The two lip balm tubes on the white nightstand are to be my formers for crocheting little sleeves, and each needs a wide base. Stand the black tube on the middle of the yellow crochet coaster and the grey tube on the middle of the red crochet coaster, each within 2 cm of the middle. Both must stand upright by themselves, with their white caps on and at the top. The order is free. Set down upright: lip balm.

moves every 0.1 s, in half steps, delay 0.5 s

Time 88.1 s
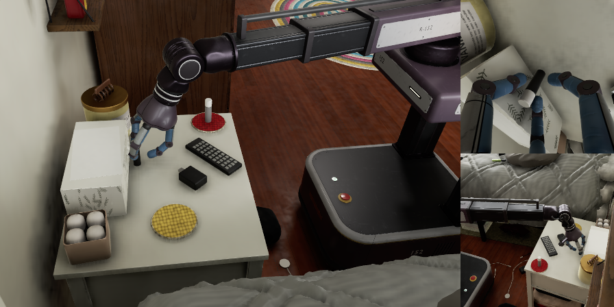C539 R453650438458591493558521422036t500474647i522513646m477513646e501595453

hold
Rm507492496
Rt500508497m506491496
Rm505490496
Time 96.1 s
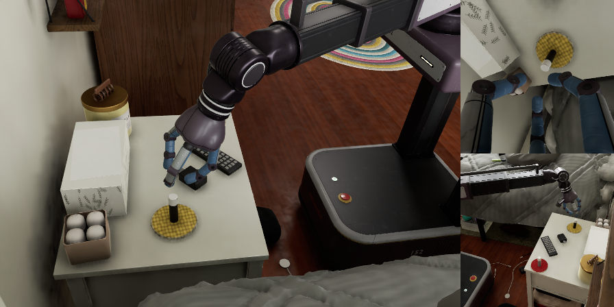C539 R478628393458591493558521422037t500474647i523513647m477513646e523572414

hold
hold
hold
hold
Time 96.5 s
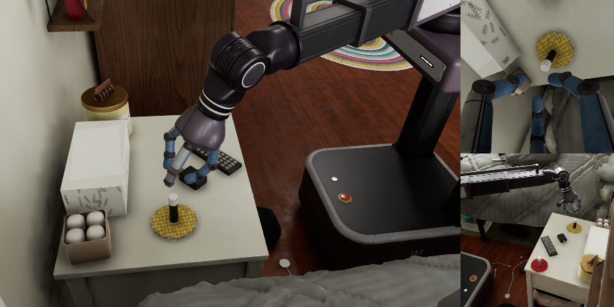C539 R478628393458591493558521422037t500474647i523513647m477513646e523572414

done
